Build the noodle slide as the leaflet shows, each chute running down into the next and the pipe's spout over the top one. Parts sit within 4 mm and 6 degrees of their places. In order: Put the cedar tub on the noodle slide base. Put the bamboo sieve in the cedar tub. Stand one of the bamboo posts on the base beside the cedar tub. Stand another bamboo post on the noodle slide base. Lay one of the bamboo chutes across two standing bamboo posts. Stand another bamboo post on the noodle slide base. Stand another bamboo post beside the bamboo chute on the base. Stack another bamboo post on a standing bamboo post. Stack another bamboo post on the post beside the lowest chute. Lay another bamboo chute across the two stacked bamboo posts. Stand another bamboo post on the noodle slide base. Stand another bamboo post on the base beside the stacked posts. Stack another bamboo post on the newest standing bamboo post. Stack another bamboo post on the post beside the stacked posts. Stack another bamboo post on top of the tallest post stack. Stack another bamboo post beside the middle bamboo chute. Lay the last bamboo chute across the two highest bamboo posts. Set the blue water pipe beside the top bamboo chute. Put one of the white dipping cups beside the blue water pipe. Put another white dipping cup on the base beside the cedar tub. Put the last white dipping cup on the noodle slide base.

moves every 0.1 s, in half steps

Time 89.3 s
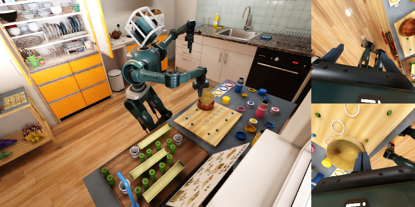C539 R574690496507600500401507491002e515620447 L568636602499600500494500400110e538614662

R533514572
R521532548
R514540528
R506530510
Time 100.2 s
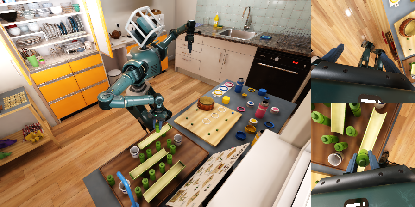C539 R491700428492598480406500535030e424631420 L568636602499600500494500400110e538614662

R589496573
R591496573502502498500
R589496573
R589498573500502498500e642474506
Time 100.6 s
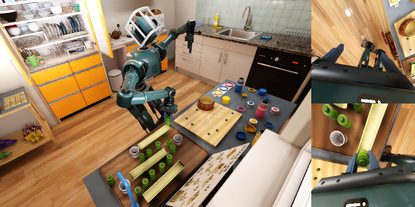C539 R509699443492598481407500537030e453624415 L568636602499600500494500400110e538614662

R589500573500502500500
R589502573500502500500
R589504573
R589504573502502498500
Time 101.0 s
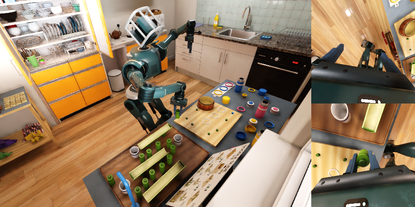C539 R528700459491598480408500538030e481622420 L568636602499600500494500400110e538614662

R589502573
R589502573500502498500e599498561
R589502573500502500500
R589502573
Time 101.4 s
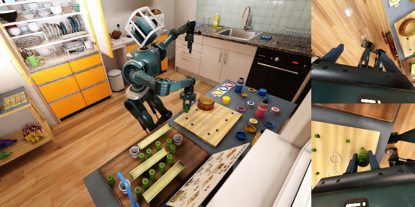C539 R547700474491598481408500540030e502622433 L568636602499600500494500400110e538615662

R587504573
R587504573500502498500
R579510565
R567518555
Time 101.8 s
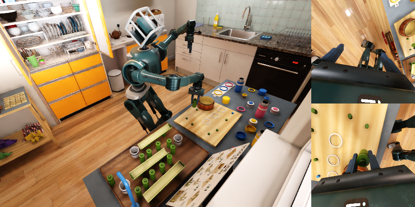C539 R565702489491598481409500541030e517626449 L568636602499600500494500400110e538615662

R548534537
R528542520
R512532506 L500500500
R504512500500502500500
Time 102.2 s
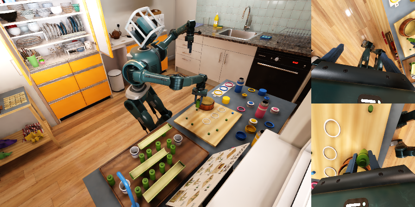C539 R571709495491598481409500541030e522631458 L568636602499600500494500400110e538615662

hold
R498500500500500500500
hold
hold
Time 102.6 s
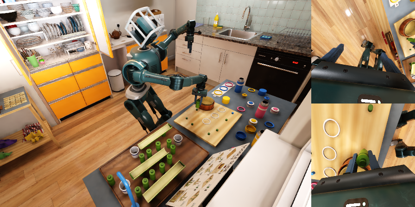C539 R571709495491598481409500541030e522632458 L568636602499600500494500400110e538615662

hold
hold
R500514496
R498526496
R498528496
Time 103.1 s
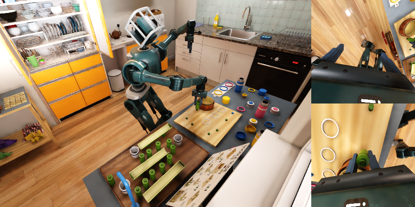C539 R571712494491598481409500541030e522633458 L568636602499600500494500400110e538615662

R500520500
R500518500
R500516500
R500516500
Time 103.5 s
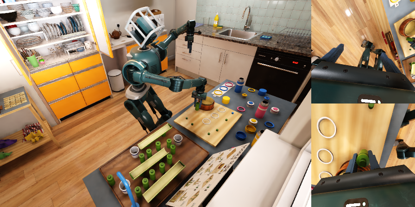C539 R571716494491598481409500541030e522635458 L568636603499600500494500400110e538615662

R502512500
hold
R502502498
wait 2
R502500498500500498513
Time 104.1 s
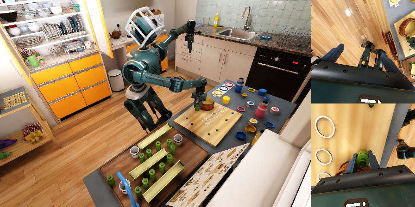C539 R571717494491598481409500541030e522636459 L568636603499600500494500400110e538615662

hold
hold
hold
R498496500
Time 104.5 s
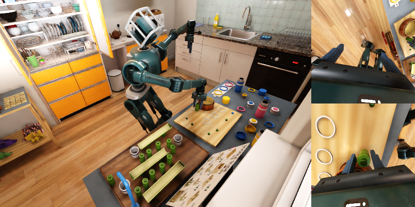C539 R571717494492598481409500541043e522636458 L568636602499600500494500400110e538615662

R498476500
R500450500
R500424500
R496410496
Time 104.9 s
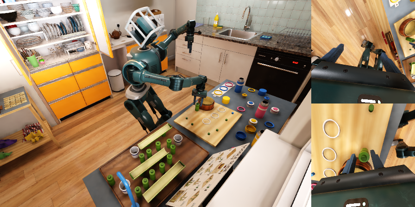C539 R571708494492598481409501541043e522631457 L568636602499600500494500400110e538615662

R482414482498494502500
R466434464498488502505
R449462445498482502500
R437484429496476502500e447470431
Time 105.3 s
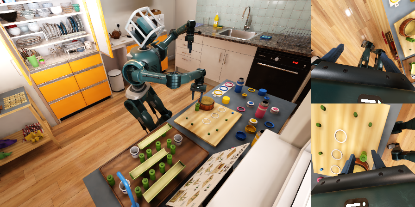C539 R565694487493598480406500534048e516622448 L568636603499600500494500400110e538615662

R429500421494474502500
R425504419496474502500
R423506417496472502500
R425506415494472502500
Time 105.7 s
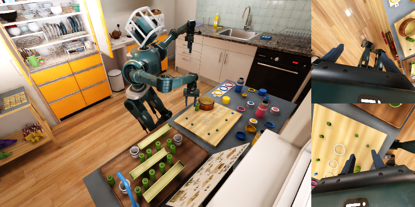C539 R549694470497597475401500515048e501619432 L568636602499600500494500400110e538615662

R427506417494474502500
R427506417496474500500
R425506417496472500500
R425506417494472500500e385502459
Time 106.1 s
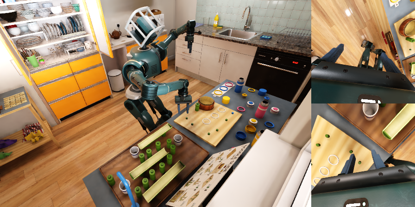C539 R534695453502596472400501495048e479619420 L568636602499600500494500400110e538615662

R425506419494474500500e382506471
R427504419494474500500
R425504417494472500500
R425506417496472500500
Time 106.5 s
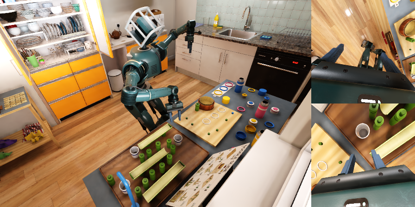C539 R518696436509595469403501475048e452622415 L568636602499600500494500400110e538615662

R427506419496474500500
R425506417494474500500
R425506417494472498500
R427506419494472498500
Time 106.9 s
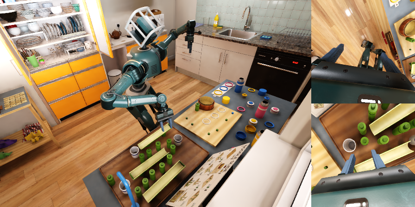C539 R505697421515594469409500459048e421632421 L568636602499600500494500400110e538615662

R433512427496476500500
R443520437496480500500
R461532458498486500500
R478540476498490500500
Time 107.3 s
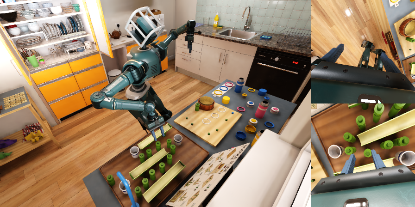C539 R491701406521593470417500444048e406637431 L568636602499600500494500400110e538615662

R492530490
hold
hold
hold
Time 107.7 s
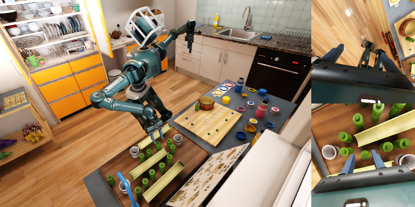C539 R490705404522593470419500442048e405637431 L568636602499600500494500400110e538615662

R500516498
R498534496
R498560496e522482482
R498574498e534470472
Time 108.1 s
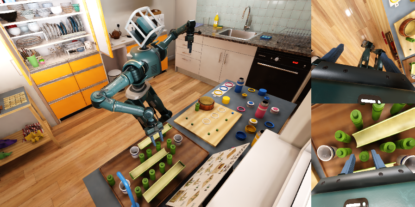C539 R489712404522593470419500442048e407635429 L568635602499600500494500400110e538614662

R500558500
R500528500
R500506500
hold
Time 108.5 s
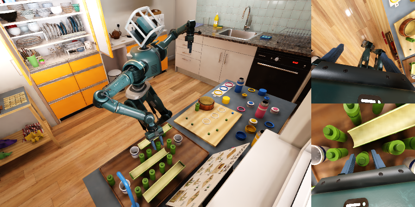C539 R489720404522593470419500442048e412632426 L568636602499600500494500400110e538614662

hold
R500498500500500500476
hold
hold
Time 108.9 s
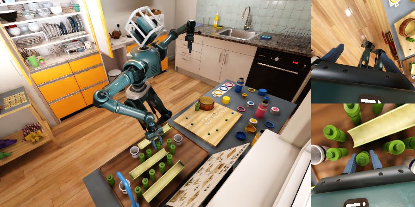C539 R489720404522593470419500442034e412632426 L568636602499600500494500400110e538614662

hold
hold
hold
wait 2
R500478500
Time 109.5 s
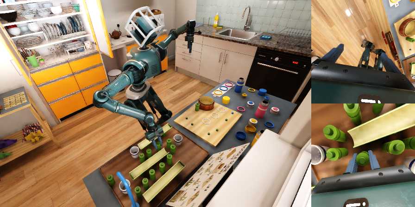C539 R489720404522593470419500442031e412632426 L568636602499600500494500400110e538614662

R502454502
R506432508
R512424516
R528428532
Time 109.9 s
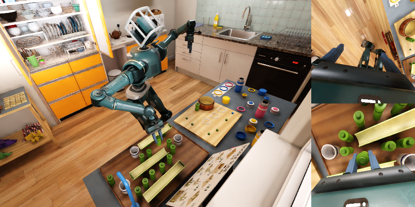C539 R491705406522593470419500442031e408632429 L568636602499600500494500400110e538614662

R543444551
R559466567
R567486577
R571494581
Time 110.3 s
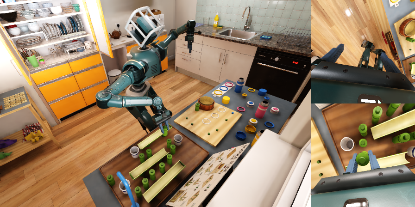C539 R504699420522593469419500442031e418631423 L568636602499600500494500400110e538614662

R573498581
R573498581e618486463 Le500500500
R571500581e628484474
R571500581e632486484
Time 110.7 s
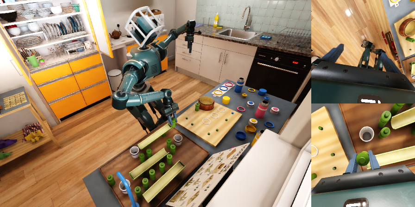C539 R517698435522593469419500442031e442628415 L568636602499600500494500400110e538614662

R571504583e634490496
R571506583
R573506581
R571506581
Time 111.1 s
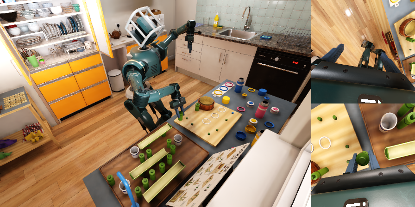C539 R534700455522593469418500442031e470627417 L568636602499600500494500400110e538615662

R571506579
R563512573
R553520561
R536534540
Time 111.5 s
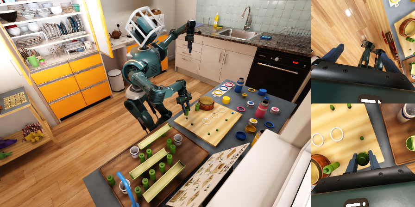C539 R546703469522593470418500442031e492630425 L568636603499600500494500400110e538614662

R520540522
R508530508
hold
R500500500
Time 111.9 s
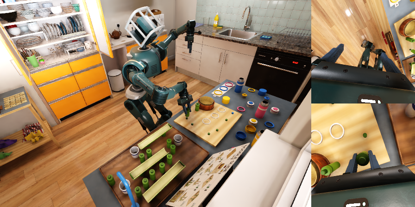C539 R548708471522593470419500442031e496633428 L568636602499600500494500400110e538614662

hold
R500500500
R498512498e504500504
R496526496
R496528498
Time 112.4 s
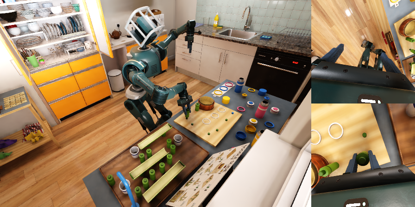C539 R547711470522593470419500442031e496634428 L568636602499600500494500400110e538614662

R498522500
R500516500
R500516500
R500514500
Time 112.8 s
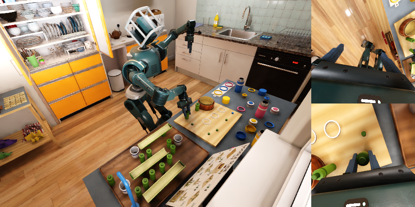C539 R547715470522593470419500442031e496636428 L568636602499600500494500400110e538614662

R500512500
hold
hold
R500500500
hold
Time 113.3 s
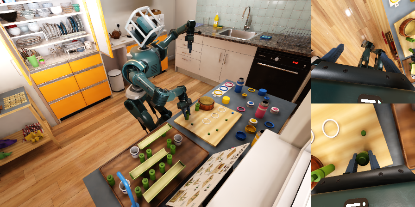C539 R547716470522593470419500442031e496637428 L568636602499600500494500400110e538614662

R500500500500500500512
hold
hold
hold
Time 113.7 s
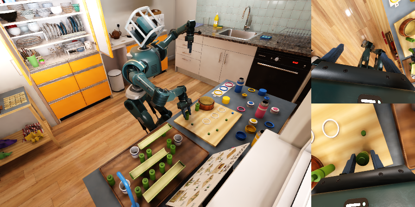C539 R547716470522593470419500442043e496637428 L568636602499600500494500400110e538614662

R500496500
R500476500
R500450500
R498424500500504500500
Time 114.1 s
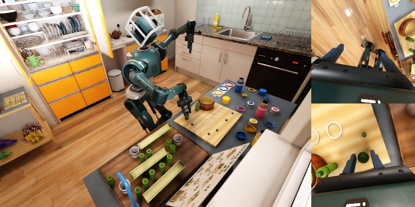C539 R547710470522593470419500442043e496634428 L568636602499600500494500400110e538614662

R494410496500508500500
R486422490500520502500
R480448486502530502500
R476468484502538502500
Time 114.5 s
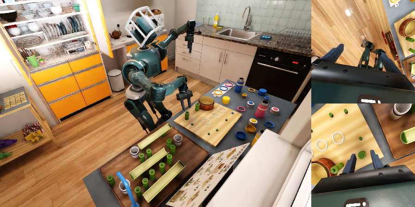C539 R544695468516593468410500456043e493627426 L568636603499600500494500400110e538614662

R474480484502540502523
R474490484504540502500
R476496482504540500500
R476502482502540500500
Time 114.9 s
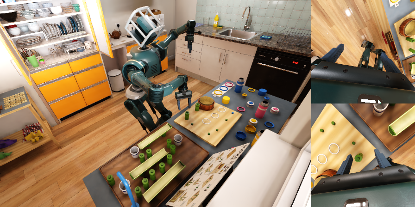C539 R539693464506594467401500484066e490627424 L568636602499600500494500400110e538614662

R474504484502540500500
R474506486504540500500e484502492
R474506486504538500500e486500494
R476504484504538500500
